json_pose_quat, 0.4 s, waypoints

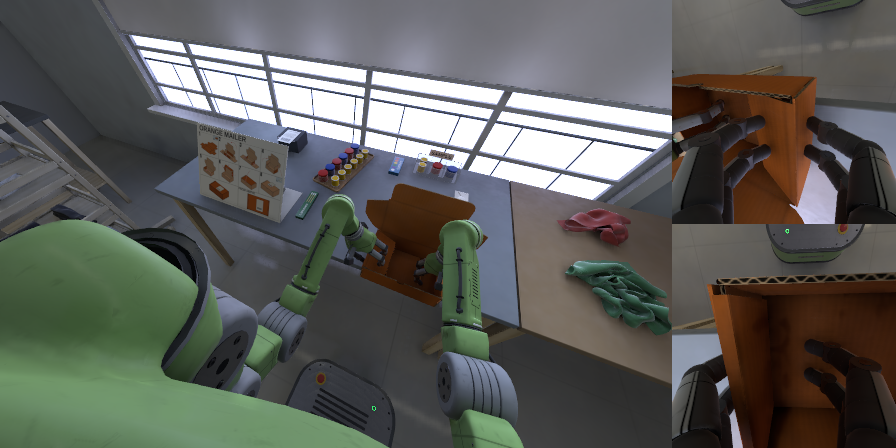R 511 -128 797, 0 -5 -100, 0 100 -5, 49, tips 18 -35 146, 18 30 145, -18 31 145, -18 -34 146. L 493 74 842, 18 -43 -89, 9 90 -42, 44, tips 18 31 145, 18 -29 145, -18 -23 143, -18 31 145. Base. Camera 100 31 1495, 56 26 -79, 41 -91 0
{"right": {"position": [0.511, -0.128, 0.797], "rotation": [0.001, 0.000, 1.000, -0.023], "gripper": 0.049, "thumb": [0.018, -0.035, 0.146], "index": [0.018, 0.030, 0.145], "middle": [-0.018, 0.031, 0.145], "ring": [-0.018, -0.034, 0.146]}, "left": {"position": [0.493, 0.074, 0.842], "rotation": [0.097, 0.027, 0.971, -0.219], "gripper": 0.044, "thumb": [0.018, 0.031, 0.145], "index": [0.018, -0.029, 0.145], "middle": [-0.018, -0.023, 0.143], "ring": [-0.018, 0.031, 0.145]}, "base": [0.000, 0.000, 0.000]}

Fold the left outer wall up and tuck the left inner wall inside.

{"right": {"position": [0.509, -0.127, 0.791], "rotation": [-0.001, -0.002, 1.000, -0.025], "gripper": 0.055, "index": [0.018, 0.036, 0.146], "middle": [-0.018, 0.038, 0.146]}, "left": {"position": [0.493, 0.075, 0.826], "rotation": [0.144, 0.022, 0.981, -0.126], "gripper": 0.054, "thumb": [0.018, 0.035, 0.146], "index": [0.018, -0.034, 0.147], "middle": [-0.018, -0.032, 0.146], "ring": [-0.018, 0.032, 0.146]}}
